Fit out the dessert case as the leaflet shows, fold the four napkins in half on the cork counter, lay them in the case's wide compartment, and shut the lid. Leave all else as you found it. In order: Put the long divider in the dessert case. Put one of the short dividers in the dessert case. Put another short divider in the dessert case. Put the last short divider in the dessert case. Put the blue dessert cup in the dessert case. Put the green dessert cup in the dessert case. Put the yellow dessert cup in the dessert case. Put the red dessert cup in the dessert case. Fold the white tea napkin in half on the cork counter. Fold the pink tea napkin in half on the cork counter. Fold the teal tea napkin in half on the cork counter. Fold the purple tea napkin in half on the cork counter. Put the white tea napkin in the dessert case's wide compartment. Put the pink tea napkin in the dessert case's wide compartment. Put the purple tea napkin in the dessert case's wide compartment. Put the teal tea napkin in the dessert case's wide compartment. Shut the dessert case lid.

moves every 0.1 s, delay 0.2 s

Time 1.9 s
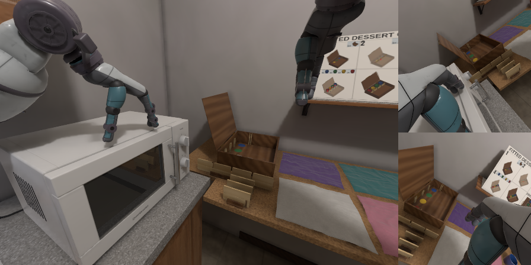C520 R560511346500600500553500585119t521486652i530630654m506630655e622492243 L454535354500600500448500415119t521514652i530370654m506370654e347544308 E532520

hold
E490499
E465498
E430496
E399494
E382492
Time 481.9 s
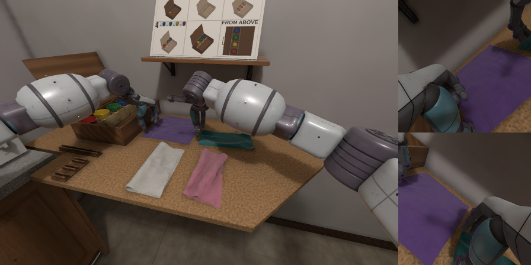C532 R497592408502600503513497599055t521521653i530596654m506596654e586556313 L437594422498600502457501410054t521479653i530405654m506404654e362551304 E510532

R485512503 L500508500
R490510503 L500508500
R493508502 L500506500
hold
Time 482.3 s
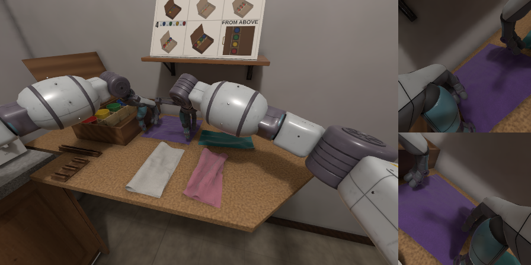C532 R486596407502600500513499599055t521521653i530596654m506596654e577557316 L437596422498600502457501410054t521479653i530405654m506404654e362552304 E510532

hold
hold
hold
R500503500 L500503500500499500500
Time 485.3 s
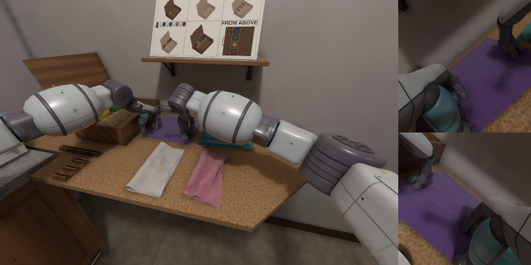C532 R484603408501600500512500599054t521521653i530596654m506596654e576562316 L437603422498600501457500410055t520479653i530404655m506404654e362555305 E510532

hold
hold
Rt500502500i500497500m500497500 Lt501497500i500504500m500503500
Rt500506500i500494500m500493500 Lt501493500i500507500m500507500
Rt500510500i500491500m500490500 Lt500490500i500511500m500510500
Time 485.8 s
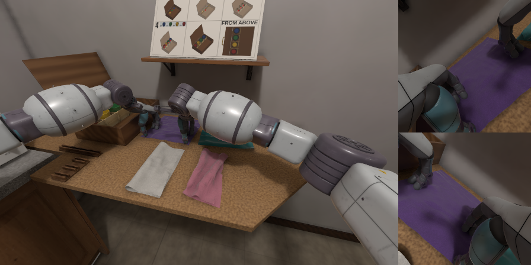C532 R484603408501600500512500599054t521521653i530596654m506596654e576562316 L437603422498600501458500409055t521479653i530404655m506405654e362555304 E510532

Rt500511500i500490500m500489500 Lt501499500i500502500m500499500
Rt501504500i500499500m500501500 Lt501493499i500503499m500500499
Rt501509499i500498500m500500499 Lt501489499i500505499m500501500
R501506503t502512498i500497499m500499499 Lt501488499i500506499m500505500
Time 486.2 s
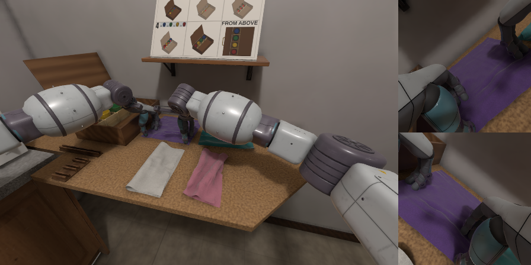C532 R484603407501600500512500599041t520524654i530585654m506585654e576562316 L437603422498600501458500409047t521477653i530409655m506410654e362555305 E510532

Ri500495499
Lt501489498i500504499
Rt501509499i500498500m500499500 L501506503i500503500m500502500
Rm500499500 Lt501490499
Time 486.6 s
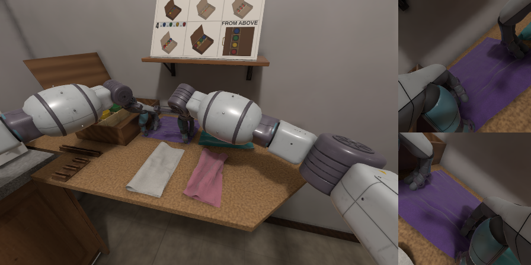C532 R484603407501600500512500599036t521528653i530583654m506585654e576562316 L437603422498600501458500409039t521474653i530414654m506414654e362555305 E510532

Rt501509499 Lt501491499m500502500
Ri500499500m500498500 Lt501492499i500502500m500502500
Rt501509499i500498500 Lt501491499i500503500m500502500
R500502502500500500500 L500502502500500500500m500502500
Rt501509499i500498500m500498500 Li500502500m500502500
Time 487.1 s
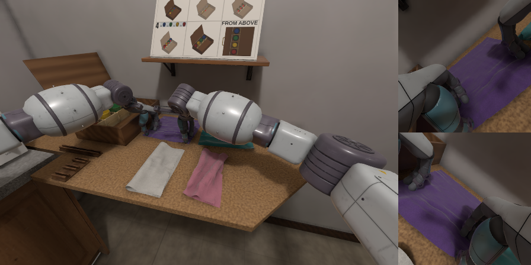C532 R484603407501600500512500599032t521530653i530581653m506584653e576562316 L437603422498600501458500409032t521469653i530417654m506416654e362555305 E510532

Rt500507499i500498500m500498500 Lt501493499i500503500m500503500
Ri500498500m500498500 Lt500495499m500503500
Rt500505499i500498500m500498500 Li500502500
Rt499493501i500505501m500502501 Lt500499500i500501500m500502500
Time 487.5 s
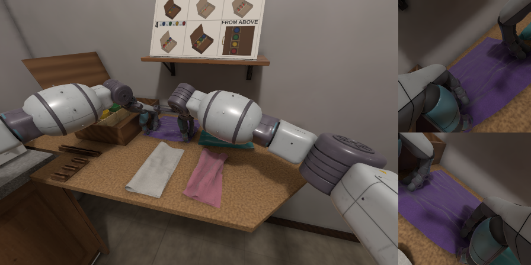C532 R483603407501600500512500599023t522537652i530579653m506581653e576562315 L437603422498600500458499409021t522462652i530422654m506419654e362554304 E510532

Rt499491501i500506501m500503501
Rt499490502i500507501 Lt500502501
Rt500492501i500505501 Lt499502501i500499500
Rt500494501i500504501 Lt499502501
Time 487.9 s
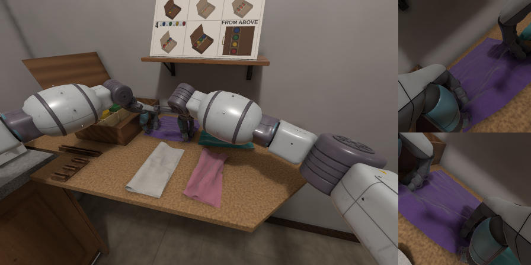C532 R484603407501600500512500599022t522538652i530579654m506581654e576562316 L437603422498600501458500409016t522458652i530422654m506422654e362555304 E510532

hold
Rt500498501i500501500 Lt500502500
R500501500t500500501 Lt500503501i500499501
R500500500i501500500 Lt499505501i500498501m500498501
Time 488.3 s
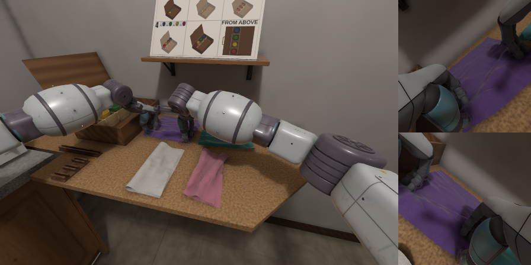C532 R484603407501600500512500599032t521531653i530584655m506583654e576562316 L437603422498600501458500409017t522459652i530422654m506422654e362555304 E510532

R500498501t500501500i500499500 L499503500t499506501i500497501m500496501
R500497501t500499500i500501500m500502500 Lt500501500i500499500m500501500
R499497501t500496499i500504500m500505500 L499504500t500497501i500503501m500505500
R499498502t500492499i500508500m500508500
R500499503t500490500i500510500m500510500 Lt500496500i500504500m500505500
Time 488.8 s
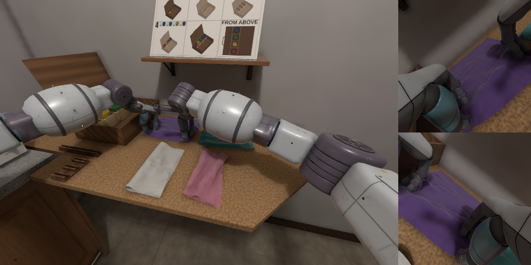C532 R484602407501600500512500599031t521532654i530584655m506584654e576561316 L437603422498600501458500409020t522461653i530422654m506420655e362555304 E510532

R501500504t500492500i500508500m500508500 Lt500494500i500507500m500505500
R500500504 Lt500493499i500508499m500505500
R500500504 Li500508499m500505500
R500500504 L499505499499500500500t500495500i500510499m500506500
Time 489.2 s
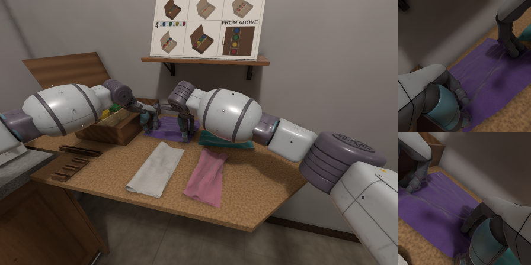C532 R484601408501600500512500599049t521523653i530593655m506593654e575561316 L437603422498600501458500409015t522460654i530423655m506426655e362555304 E510532

R500500504 Li500505499m500506500
R500500503 Lt499496500m500506499
R500500503 L499506499t499495500m500506500
R500501504 Lt500495500
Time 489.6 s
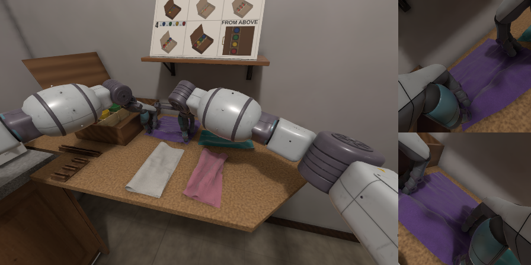C532 R484601410501600500512500599055t521521653i530596655m506596654e574561316 L437603422499600502458501409001t522452654i530427657m506434655e362555304 E510532

R500500504 Lt500495499i500506498m500501499
R500501503 Lt501493498i499508498m500503498
R500501503 Lt501489496i499509497m500505497
R499503502 Lt501486495i499511497m501507497
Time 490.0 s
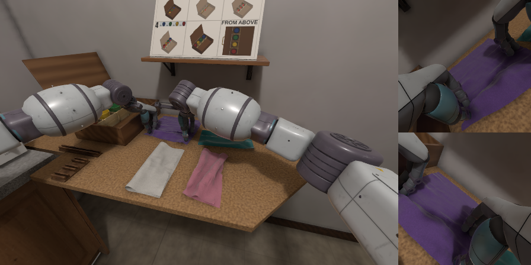C532 R484601411501600500512500599055t521521653i530596655m506596654e574561316 L437603422499600502458501409000t521450654i530429655m506436656e362555304 E510532

R499503502
R500503501 Li500509497
R500503501
hold
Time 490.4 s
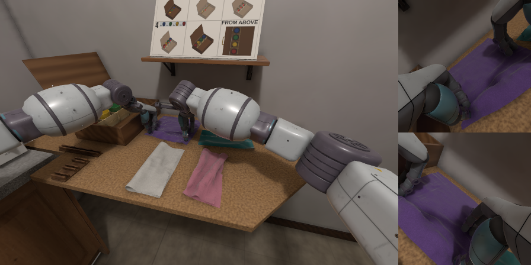C532 R484602411501600500512500599055t521521653i530596655m506596654e573561316 L437603422498600501458500409000t522449654i529432655m506436655e362555304 E510532

hold
hold
R500499501 L500504500t501485495i499509497
R500497501499501500500 L500503500t501484494i499510496m500507497
R500496500 L500501500
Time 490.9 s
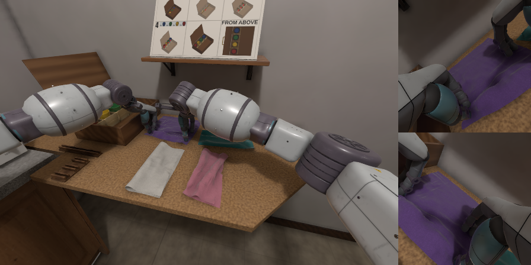C532 R484602412501600500512500599055t521521653i530596655m506596654e573561316 L437603422498600501458500409000t522449654i530432655m506436655e362555304 E510532

R500496500 L500500499
R499497500 L499498499
R498498499 L499497500
R497499498 L500495500
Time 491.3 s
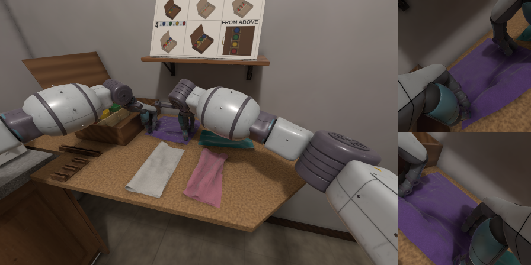C532 R484601411501600499513501599055t521521653i530596655m506596654e573560316 L437603422498600501458500409000t521449654i529432655m505436655e362555304 E510532

R497500498 L500495500
R497501497 L500494500
R497501497 L500495500
R497501497 L500495500
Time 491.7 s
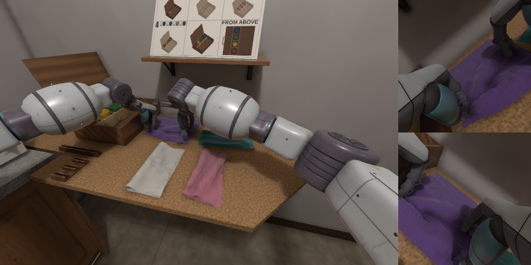C532 R483600411501600499513501599055t521521653i530596655m506596654e572560316 L437601422498600501458500409000t522449654i529432655m505437655e362554304 E510532

R497500498 L500496500
hold
hold
hold
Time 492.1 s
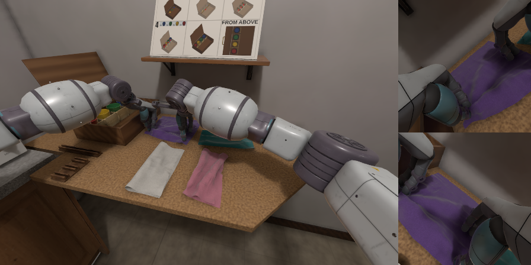C532 R482600410501600499513501599055t521521653i530596655m506596654e572560316 L437599422498600501458500409000t522449654i529432655m505437655e362554304 E510532

hold
R500501500
R500502499
R500504499e502498500
R500504499
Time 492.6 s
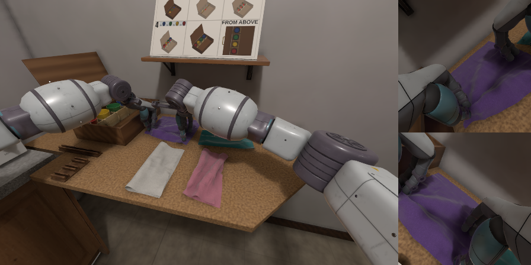C532 R482600410501600499513501599055t521521653i530596655m506596654e572560316 L437599422498600501458500409000t522449654i529432655m505437655e362553304 E510532

R500503499
R499503498
R500502499500499500500
hold
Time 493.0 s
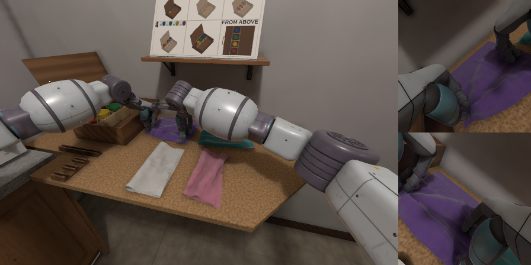C532 R482601409501600499513500599055t521521653i530596655m506596654e572560316 L437599422498600501458500409000t522449654i529432655m505437655e362553304 E510532

hold
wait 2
R500502500
R500504500
R500505500
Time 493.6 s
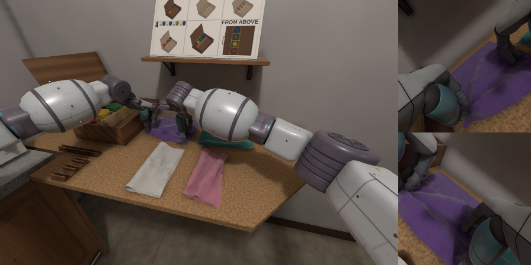C532 R482602409501600499512500599055t521521653i530596655m506596654e573560316 L437599422498600501458500409000t522449654i529432655m505437655e362553304 E510532

R500505500
hold
hold
hold
